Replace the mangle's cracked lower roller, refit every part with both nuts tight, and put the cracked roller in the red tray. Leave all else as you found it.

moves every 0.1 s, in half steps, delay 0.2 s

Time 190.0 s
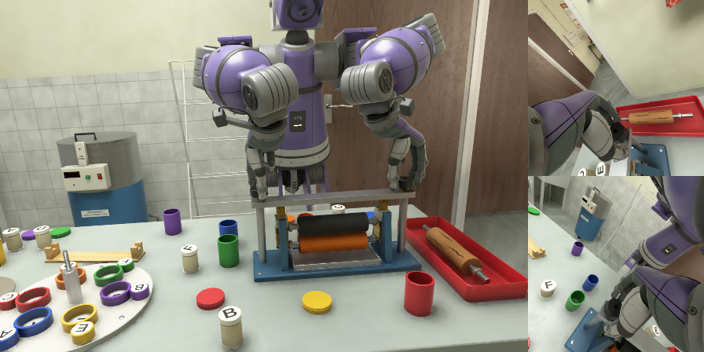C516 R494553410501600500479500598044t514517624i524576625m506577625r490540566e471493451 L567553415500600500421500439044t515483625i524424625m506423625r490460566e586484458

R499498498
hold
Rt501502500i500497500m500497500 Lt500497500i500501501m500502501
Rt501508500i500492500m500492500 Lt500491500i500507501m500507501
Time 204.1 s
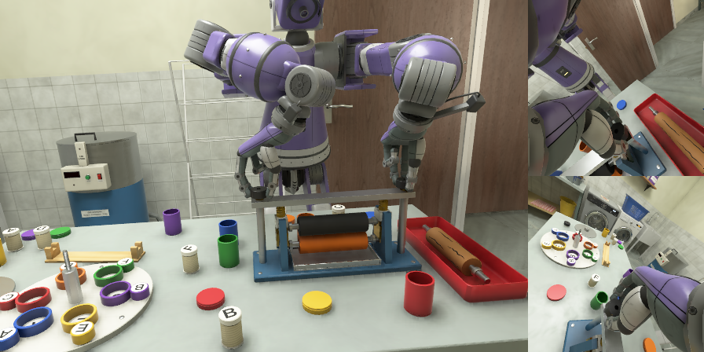C516 R493553410500600499410500544028t514525624i524568625m506567625r490544555e469482451 L567553415500600500498500400028t518476624i524432625m506434625r490457556e583493457

R500500500500426500500t501495500i500506500m500506500r500499502e471468508 L503502501500428500500t499505500i500494500m500494500r500501502
R501500502500406500500t501494500i500506500m501509500r500498506 L503502501500406500500t499506500i500493500m500492500r500501505
R501500502500396500500t500495500i500505500m501506500r500497506 L503500501500394500500t498504500r500503506e599496529
R501500502500396500500i500503500r500498507 L502498499500394500500r500502506
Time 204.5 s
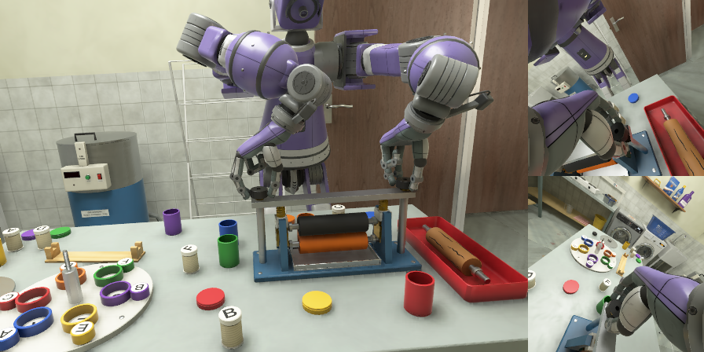C516 R493553410500600499400500504036t515521624i524572625m506572625r490543556e466478452 L566553415500600500538500407036t517480624i524428625m506429625r490458557e589494458

R498498501500392500500r500499505e435466526 L502498499500392500500m501499500r500501505
R499500503500392500500r500500504 L500500500501392502500r500500504
R501500502502396499500r500500502e408506535 L501500502499392503500e595482564
R500502500500396500500 L501500502498392501500
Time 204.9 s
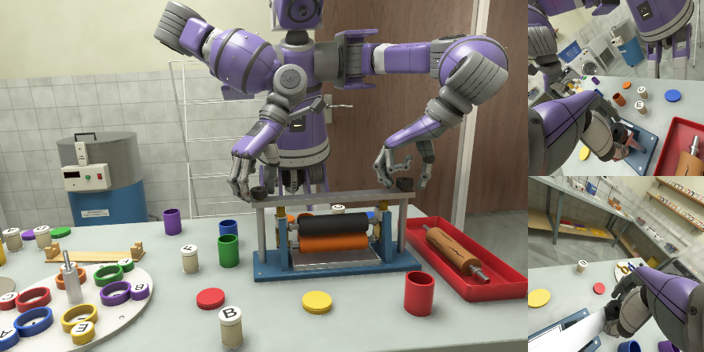C516 R493553410500600499426500432044t515517624i524576625m506576625r490540564e453471456 L567553415501600500592499460044t516483624i524424625m506424625r490460564e610493466

R498500501500400500500e410530543 L498498501498400501500
R498498501500406500500 L498500501498406501500e540452542
R497500499499418498500 L501502502499416503500
R498496496499432498500 L500494500499428503500e505434517
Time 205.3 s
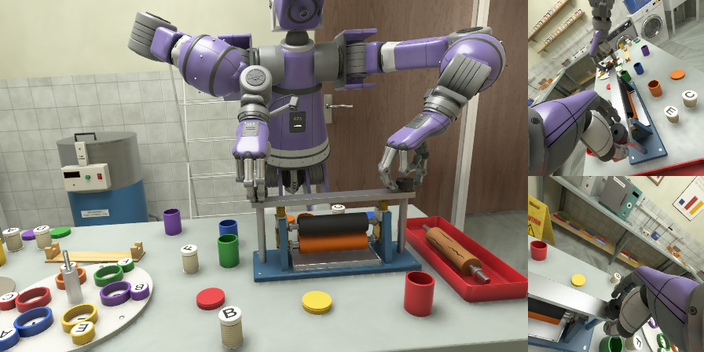C516 R493553411500600500484500401044t515517624i524576625m507576625r490540566e435473464 L567553415501600500596499527044t515483624i524424625m507424625r490460566e627489479

R497506499502440499500 L502506504501438502500e495454504
R498500496502442499500 L500498500500442500500e496476502
R499498498500442500500 L498500501500442500500e503510501
R499500498500444500500e492508506 L499500498500442500500e506534499
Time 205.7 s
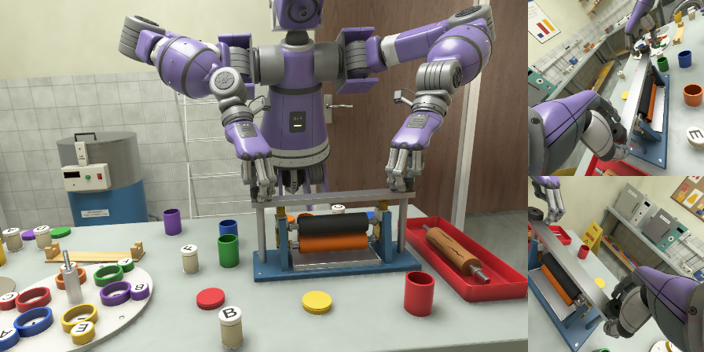C516 R493553411500600501543501410044t515517624i524576625m507576625r490540566e426474470 L567553415500600500565500576044t515483624i524424625m507424625r490460566e630477483

R501498497499442498500e485536504 L501498497498440501500e506540498
R499504498500440500500e483562501 L501502497500438500500
R500500500500432500500e490578496 L499498498498432501500
R500498500500428500500e501578491 L499498498498428501500
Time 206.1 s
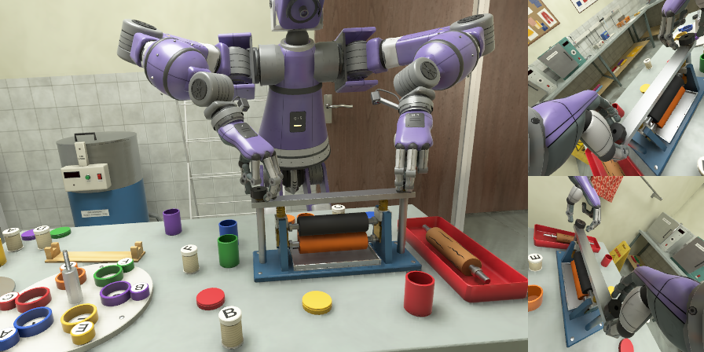C516 R493553410500600501576501435044t515517624i524576625m507576625r490540566e424476472 L567553415500600501527499596044t515483624i524424625m507424625r490460566e630482483

R498500501499418498500 L500500500500418500500
R500500500500404500500 L500500500502406499500
R502500499500394500500 L499502498500396500500e427506442
R502502499500392500500 L499502498500394500500e417502442
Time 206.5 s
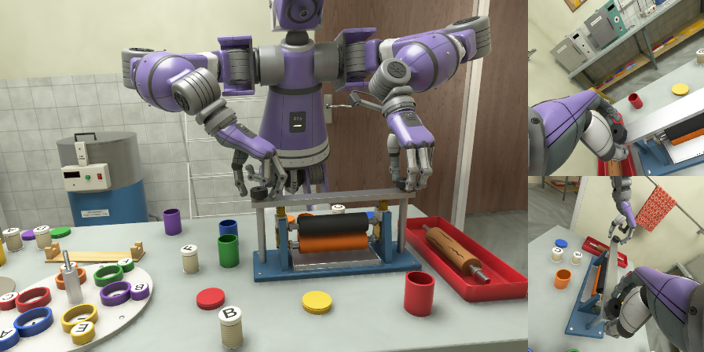C516 R493553410500600501599501484044t515517624i524576625m507576625r490540566e424491470 L567553415500600500472500596044t515483624i524424625m507424625r490460566e625483477

R502500499498392501500 L500502500502394499500e415502449
R503500501498394501500 L498500501502394499500
R503500501498394501500e614494456 L499500503502394499500e421504462
R500502500499392503500 L499504503502392499500e418480470
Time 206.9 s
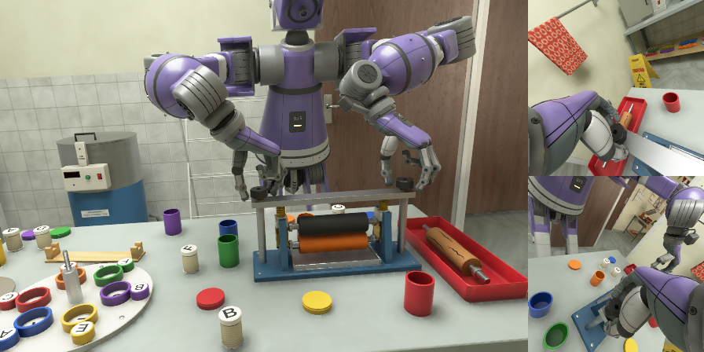C516 R493553410500600500581500559044t515517624i524576625m507576625r490540566e441495458 L567553415499600500413500549044t515483624i524424625m507424625r490460566e609484466

R499498498497392503500 L500498500500394500500e418466476
R499498498498390505500 L500498500500392500500e425480482
R499498498498406505500 L499498498500408500500
R499498498497426503500 L500500500500428500500e466514491
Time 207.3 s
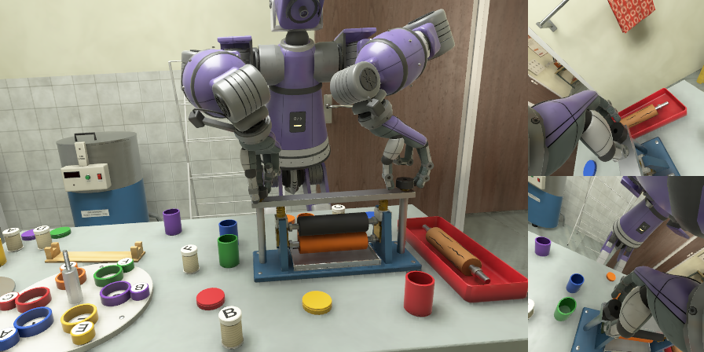C516 R493553411502600500516499599044t515517624i524576625m507576625r490540566e464495451 L567553415500600500404500472044t515483624i524424625m507424625r490460566e592482459

R498498496499450503500 L500500500500452500500e476502495
R497498499499478503500
R499500498 L500500500500496500500
hold
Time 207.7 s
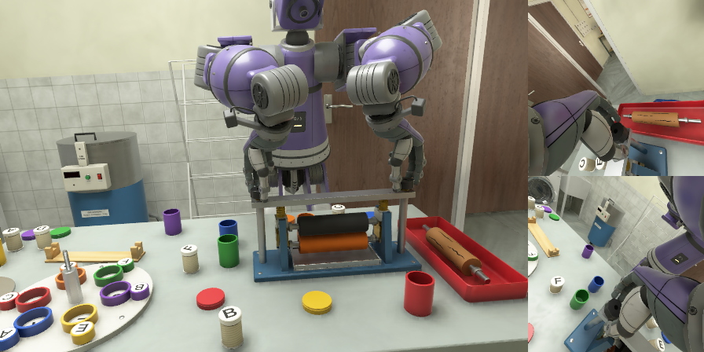C516 R493553410501600501469500595044t515517624i524576625m507576625r490540566e472493450 L567553415500600500427500432044t515483624i524424625m507424625r490460566e583483457

hold
hold
R501500502500502500500t500506500i500494500m500494500 L500500500500502500500t500494500i500505500m500505500
Rt500511500i500489500m500489500 Lt500488500i500511500m500510500
R500500500500502500500t500512500i500488500m500488500 L500500500500502500500t500488500i500512500m500511500
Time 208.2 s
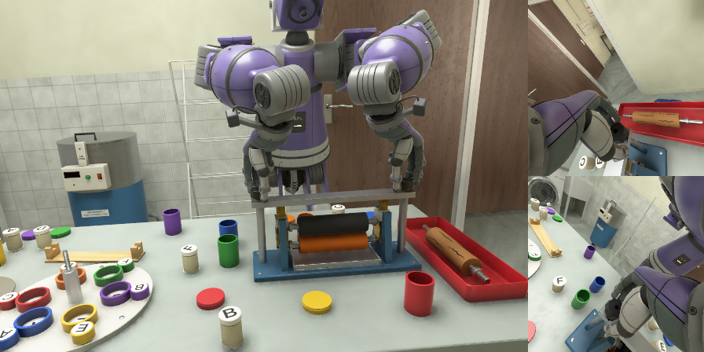C516 R493553410500600500468500595044t515517624i524576625m507576625r490540566e472493450 L567553415500600500427500431044t515483624i524424625m507424625r490460566e583483457

Rt500505499i500498499m500498499 Lt500495499i499502500m500502500
R500500500500502500500t502518495i499493498m499493497r500500498 L500500500499502498500t501482494i498506498m499506497r500500498
R498500501500506500500t504534486i498485494m499486493r500500497 L500502500499506498500t503465485i497515494m499513493r500500497
R498500501500524500500t506542480i497479493m499481491 L500500500500524500500t504462483i498518494m499516493
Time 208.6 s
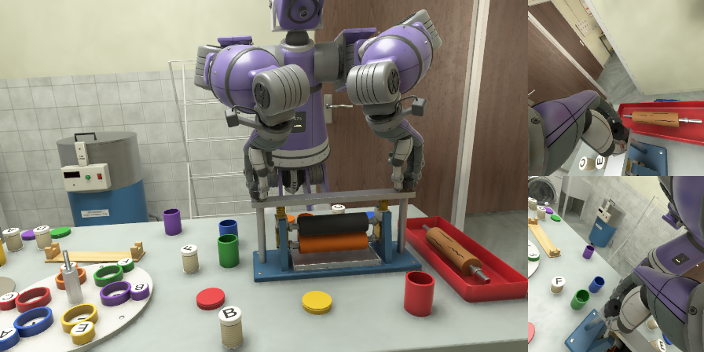C516 R493553410500600500469500595027t515525625i524567626m507567626r490540566e472493450 L567553415500600500427500432028t515475625i524432626m507432625r490460566e583482457

R499498503500544500500i497479492r500500497e491500499 L501498502500544500500t505462482i498519493m499517493r500500497
R499498503500570500500t507542479i497477492m499480491r500500497 L503498501500570500500t506461480i498521492m499518492r500500497
R499500503500592500500i497478492 L503498501500590500500
R499500503500600500500t507539482i496480493m500482493r500500497 L503498501500600500500t505462482i498520493m501516493r500500497e542458517
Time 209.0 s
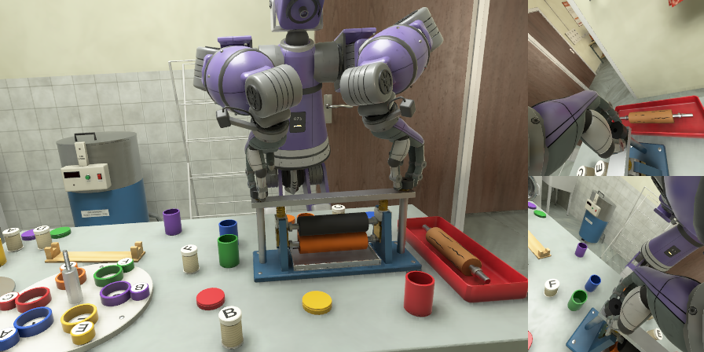C516 R493553410500600500486500599023t514528624i524566625m506566624r490540563e471494450 L566553415500600500416500446024t515472624i524432625m505433624r490460563e584481458

R498498501502604499500t507536484i496482494m501485494e402498520 L502498499500602500500t504464483i497519493
R498500501502606499500t507532487i497484495m501487495r500501497 L504498498500604500500t504465484i497518494m501514494r500499497
R499500503502606499500t506529489i498485495m500488495 L501500497500604500500t504466485i498517494e573486530
R499500503501604497500t505527491i498486496m500489496 L501500497500604500500t504467486m499513495r500499498
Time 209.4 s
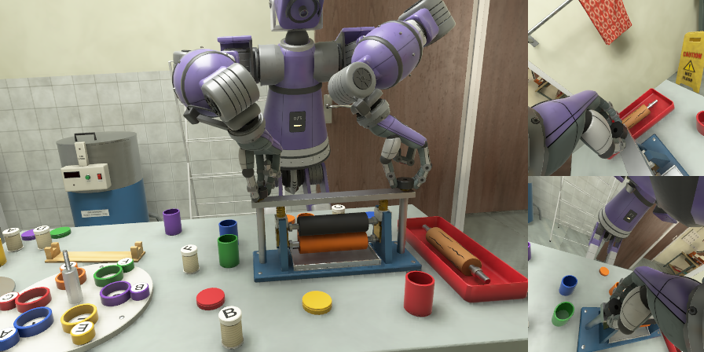C516 R493553410499600499552501585023t513528624i524566625m506565624r490540559e457494453 L566553415500600500401500512024t515472623i524432625m506434624r490460559e593473461

R501500502501604497500t505525491i498487496m500490496r500501499e399486554 L501500497501602502500i498516495r500499499e590506542
R501500502500604500500t505524492i498488497m500491497 L500498496499604503500t503468487r500499499
R501500502500604500500r500501499 L498500496498604501500
R501500502501594497500e445468545 L498500496498592501500e576528550
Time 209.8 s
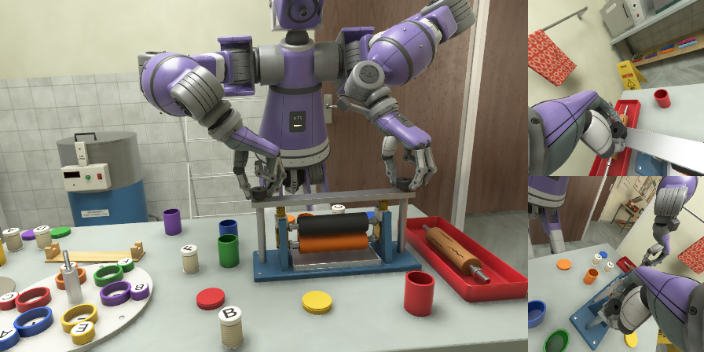C516 R493553410499600500596501526024t514527624i524566625m506565624r490542557e435493462 L567553415500600501436500577024t515472624i524433625m505434624r490458557e609471468

R501500502500582496500e468450531 L498500496500580500500
R501500502499574498500 L498498496501576502500
R501500502500570500500 L497500497499572503500
R501500502502566499500e498480505 L497500499499566503500
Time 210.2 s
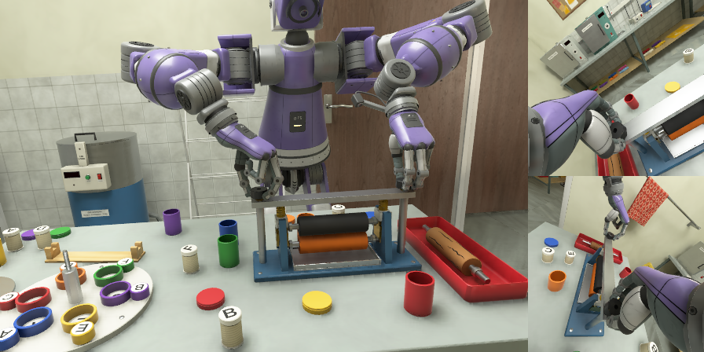C516 R493553410499600501591501459024t514527624i524566625m506566625r490543556e423486471 L567553415501600501498500600024t515472624i523432625m505434624r490458556e624475478

R501500502499564498500t505525492i497487496m500490496 L497500499501566502500
R501500502499564498500 L497500497500562500500e504502505
R503500501500560500500 L497500497498558501500e513534505
R502500499500560500500 L497500497501560502500e517562504
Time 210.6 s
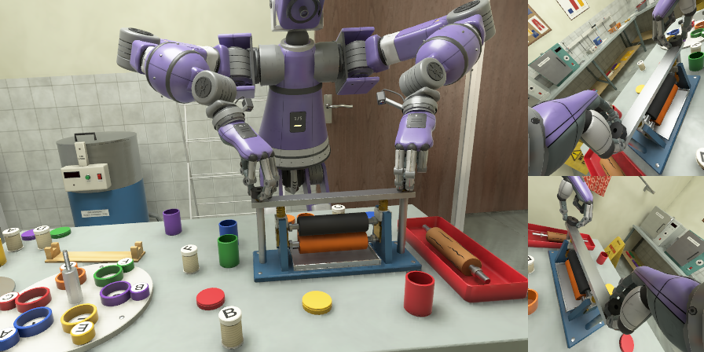C516 R493553410500600501561500421024t514527624i524567625m506566625r490543556e422480473 L567553415500600501547499588024t515472624i523432625m505434624r490458556e628474483

R502500499500566500500 L495500498501566502500e509578496
R502500499500576500500 L495500498501574502500t503469487i499515495m501511495r500499500e497586488
R502500499500582500500 L496500500501582502500
R502500499500592500500t505526491i498486496 L496500500501592502500
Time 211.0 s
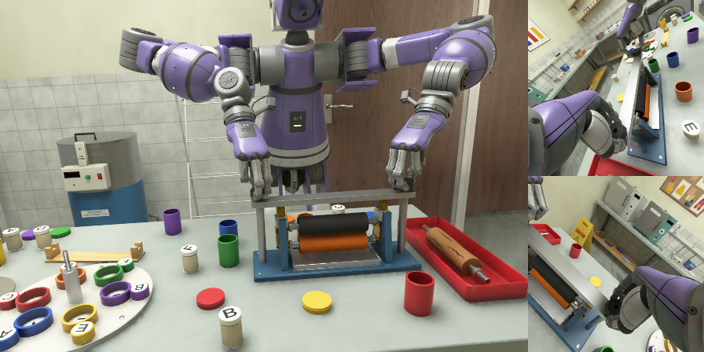C516 R493553411500600501520500402024t515527624i523567625m506566625r490543556e425480470 L567553415501600500580499560024t515473624i523433625m505434624r490458556e631484483

R502500499500600500500 L496500500501600502500
R502500499498602501500e584504453 L496500502503602501500
R500500500499600503500 L494500502502602499500
R500500500501586502500 L494498502502586499500t502469487
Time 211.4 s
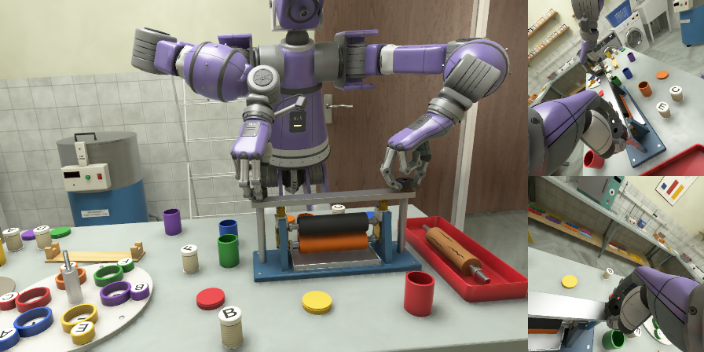C516 R493553411501600500457501410024t513527624i523566625m506566625r490543556e437482461 L567553414500600500600500499024t516472624i524433625m506434624r490457556e623495476

R500500500500568500500 L495498504502568499500
R500500500500552500500 L497498503502552499500e445492473
R500500500500538500500 L497498503502538499500
R498500501501522502500t510525491 L498498505502520499500
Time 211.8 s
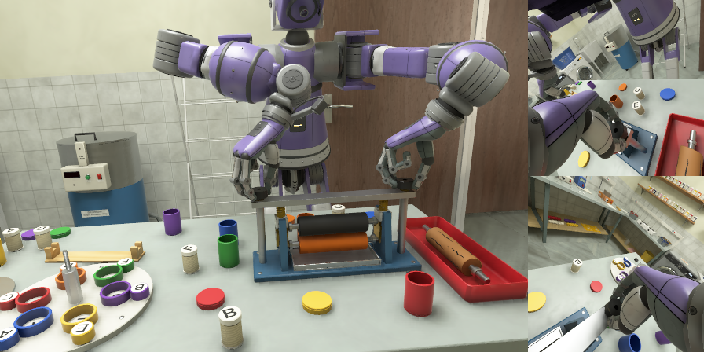C516 R493553411501600500412500452024t512527624i524566625m506566625r490543556e450484455 L567553414500600500580500440024t516472624i524433625m506434624r490457556e607497465

Lt499468487i498516495
R498500501500502500500
Rt512526491i498488496
Rt509519495i498491497m499492497 Lt498477492i499511497m500507497
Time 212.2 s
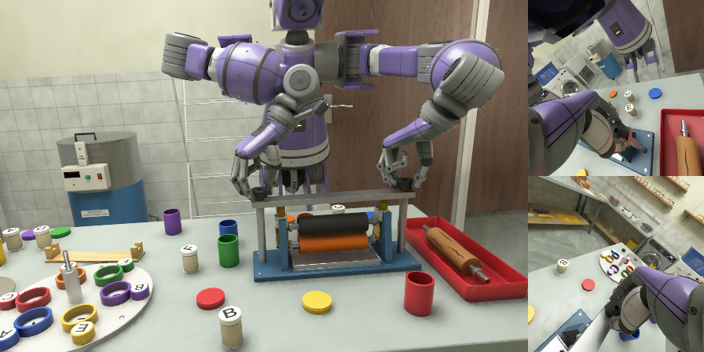C516 R493553410500600500405500468024t510527624i524566625m506566625r490543556e454486453 L567553414500600500569500428024t518472624i523432625m506435623r490457556e601496462

Rt503506499i499497499m500498499 Lt499493498i500503499m500502499
Rt500499500i500501500m500501500 Lt500501500i500499500m500499500
Rt500499500i500502500m500502500 Lt500501500i500499500m500498500
Rt500499500i500502500m500502500 Lt500501500i500498500m500498500
Rt500499500i500502500m500503500 L500500500500502500500t500500499i500497500m500498500
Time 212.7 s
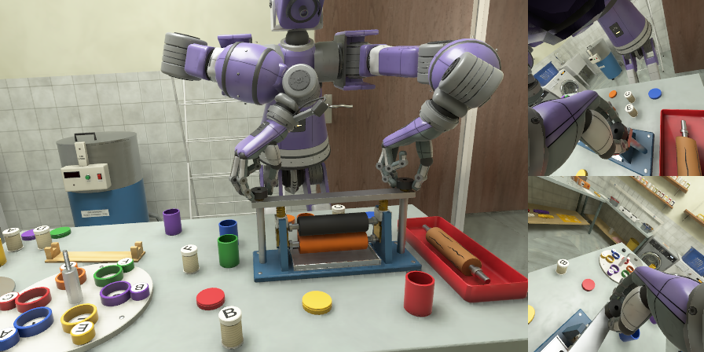C516 R493553410500600500405500468027t510525624i524567625m506567625r490543556e454486454 L567553415500600500569500427028t518475624i523432625m506434624r490457556e601496462

Rt501494500i500506500m500506500r500499502 L500500500t500506499i500493500m500494500r500501502
Rt504488500i500511500m500511500r500499505 Lt499512500i500489501m500488501r500501505
Rt504490500m500508500r500499505 Lt498510501i500492501m500491502r500503507
Rt503495500r500499506 Lt498505500i500496500m500494501r500502506
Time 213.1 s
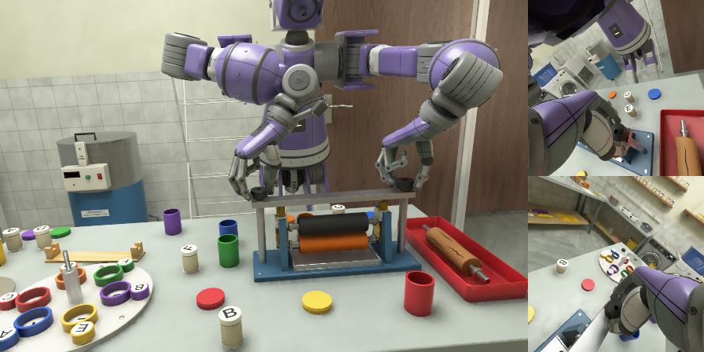C516 R493553410500600500405500469036t510521624i524571625m506572625r490542557e454486454 L567553415500600500568500427036t517479623i523426625m506429624r490457557e601496462

Rt502499500r500499505 Lt499500501r500501505
Rr500499504 Lt499499500
hold
R500498500r500500501
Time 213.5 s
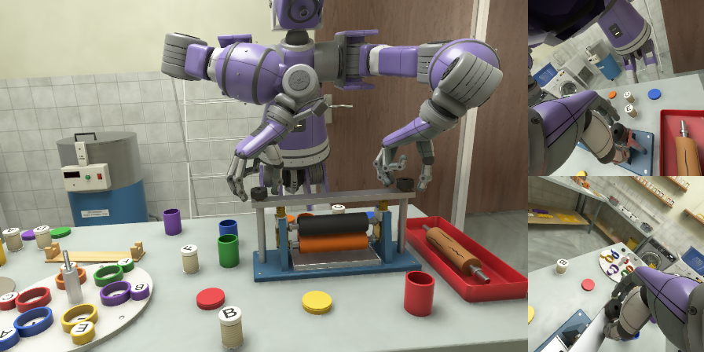C516 R493553410500600500405500469050t514514624i524579625m506579625r490540564e454486454 L567553415500600500568500427051t515486624i523420625m506421625r490460565e601496462

hold
hold
R500494500 L500494500
R500476500e503476501 L500474500
R501456502500498500500e498456505 L501456502500496500500
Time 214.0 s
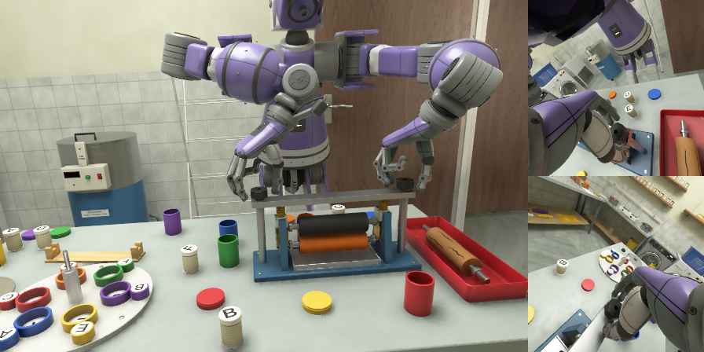C516 R493553410500600500405500469050t515514624i524579625m506579625r490540566e454486454 L567553415500600500568500427050t515486624i523420625m506421625r490460566e601496462

R498450510500486500500e487450510 L502450510500486500500
R494454518500476500500e474456515 L503454518500476500500
R495462519500468500500 L502462521501468502500
R495474519500464500500 L502472519501464502500
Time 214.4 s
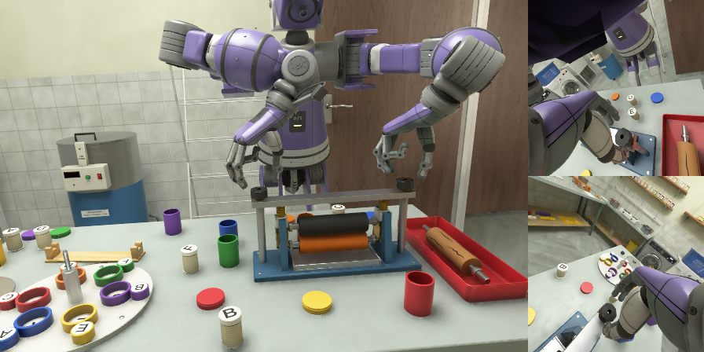C516 R493547411500600500406500467050t515514624i524579625m506579625r490540566e453479455 L567547415500600500570500428050t515486624i523420625m506421625r490460566e605493463

R494484518500462500500 L503484518502462499500e550488531
R496482517500462500500 L503482516500462500500e550484535
R494484518500462500500 L503484518501460502500
R496486517500464500500 L503486518501462502500
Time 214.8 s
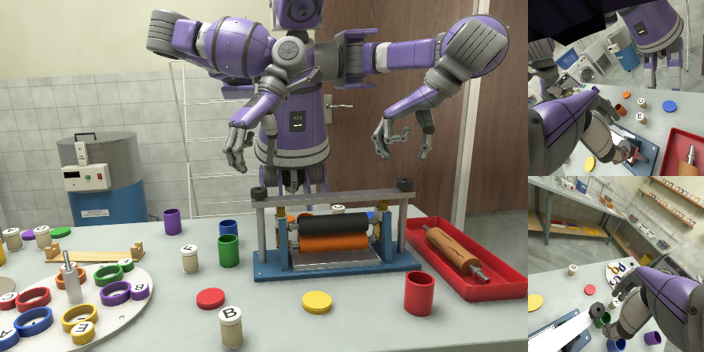C516 R492540415500600499416500445050t515514624i524579625m506579625r490540566e445473459 L567540419500600500585500447050t515486624i523420625m506421625r490460566e616489470

R496486515500462500500 L503488516500462500500
R496486515502462499500 L503486516500462500500
R496488515502462499500 L503486516500464500500
R494488518500462500500 L503488516498462501500e534484538
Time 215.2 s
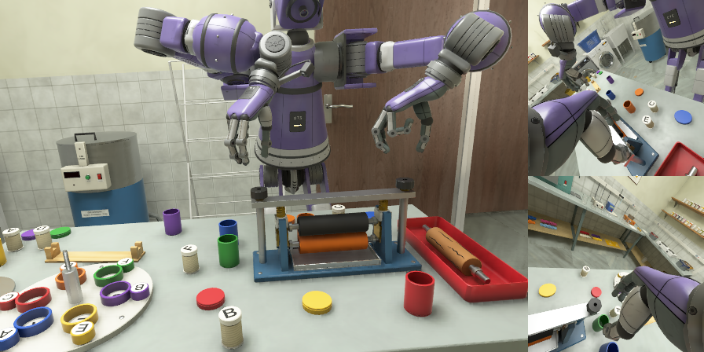C516 R491536418500600499435500424050t515514624i524579625m506579625r490540566e437471463 L568536423500600501596500474050t515486624i523420625m506421625r490460566e626487478

R494488518500462500500 L502488519498462501500
R494488518500462500500 L504488520501462502500
R495488519500462500500 L504490520501462502500
R496488521500462500500 L502488521500462500500
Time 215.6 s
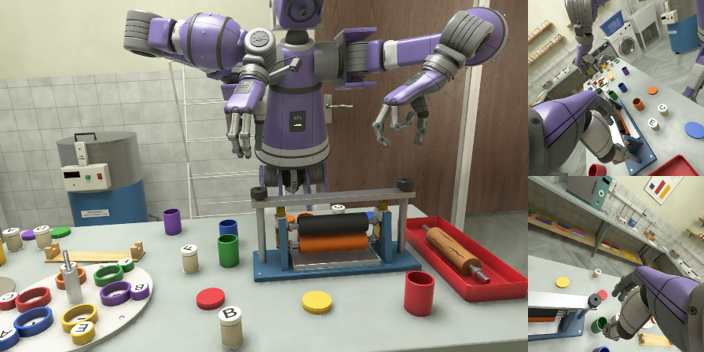C516 R490534422500600500459500409050t515514624i524579625m506579625r490540566e428471469 L568534426501600500600499501050t515486624i523420625m506421625r490460566e633485486

R493486525500464500500 L502486525500464500500
R492486527500466500500 L504486529500464500500
R492492532500470500500 L505490533500470500500
R492496532502478499500 L505496533501480502500
